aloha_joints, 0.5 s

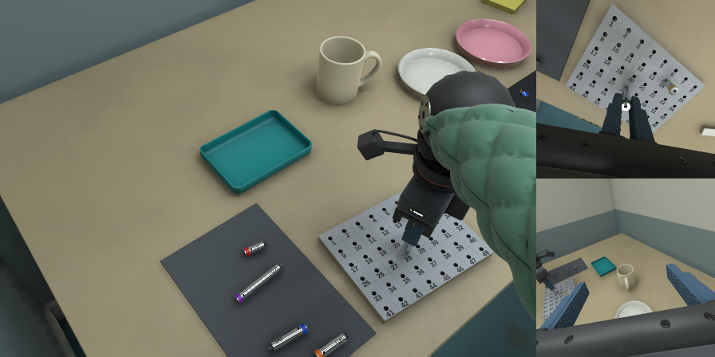R joints 68 49 -41 128 -113 57 22, 705 -95 328, 64 71 -29, 76 -64 9, 110. L joints -31 123 27 126 -71 67 57, 597 359 75, 0 -1 -100, 14 -99 1, 12. Torso joints 469. Camera 497 758 627, 42 -46 -78, -73 -68 1
[-0.534, 2.145, 0.470, 2.208, -1.243, 1.174, 0.995, 0.11, 1.195, 0.850, -0.710, 2.236, -1.969, 1.000, 0.377, 1.00, 0.469]

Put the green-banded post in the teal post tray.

[-0.462, 2.241, 0.356, 2.205, -1.174, 1.080, 1.991, 0.00, 1.194, 0.851, -0.711, 2.236, -1.970, 0.999, 0.377, 1.00, 0.469]
